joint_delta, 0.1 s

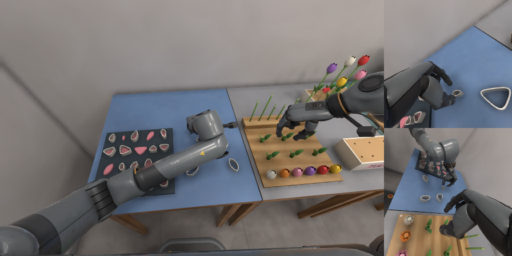R joints 96 111 -124 111 -39 44 100, 436 -322 174, -1 0 -100, 45 89 0, 19, tips 16 22 124, 26 71 125, 6 44 75, -13 40 67. L joints 32 10 -58 95 -4 -96 80, 528 -42 55, -1 1 -100, -96 -28 0, 13, tips 16 -26 123, 25 -67 125, 6 -44 75, -13 -41 67. Torso joints 670. Base. Head -2 52. Camera 125 -2 617, 61 -2 -79, -3 -100 0

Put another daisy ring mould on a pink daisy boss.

R500500500500500500500501t500500500i500500500m500500499r500500500 L504504496502506500506501t500500500i500500500m500500500r500500500 E499500
